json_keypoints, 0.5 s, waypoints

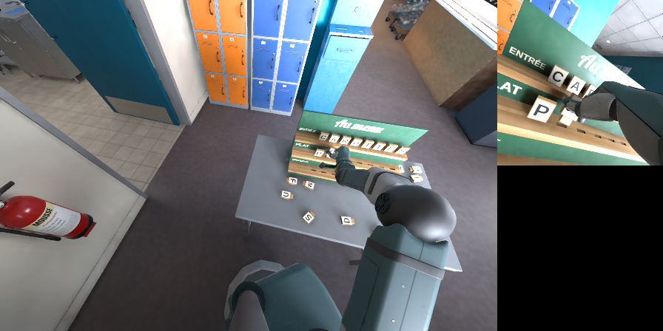R 539 554 142, 22 45 -87, 73 51 45, 0, tips 57 58 111, 20 42 64, 6 51 119. Base. Head 70 58. Camera -36 238 828, 18 50 -84, 94 -34 0
{"arm": {"points": [513.1, 500.0, 245.7, 532.1, 548.9, 137.3, 546.7, 559.1, 146.4], "thumb": [56.6, 57.7, 111.1], "index": [20.1, 41.9, 63.8], "middle": [6.0, 51.0, 118.6]}, "base": [0.0, 0.0, 0.000], "head": [1.220, 1.005]}

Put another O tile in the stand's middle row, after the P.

{"arm": {"points": [532.9, 516.9, 235.0, 544.1, 559.0, 122.7, 559.4, 569.6, 130.0], "thumb": [52.5, 59.1, 111.9], "index": [20.1, 41.8, 63.8], "middle": [6.4, 50.1, 117.8]}, "head": [1.218, 1.005]}
